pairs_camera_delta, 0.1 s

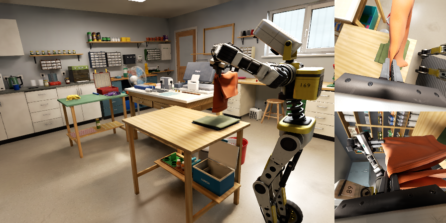R 506 -307 1520, -35 47 -81, -9 84 53, 4. L 364 -256 1377, 20 67 72, 71 41 -58, 6. Base. Camera 549, -5 -96 -27

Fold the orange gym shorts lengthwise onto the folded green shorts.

R: position x=-5 y=-2 z=+5 rotation rx=+2.3 ry=+0.1 rz=+1.8 grip=-3 | L: position x=-6 y=-2 z=+7 rotation rx=+0.9 ry=+0.4 rz=+1.1 grip=-1 | base forward=+0 left=+0 turn_left=+0.0
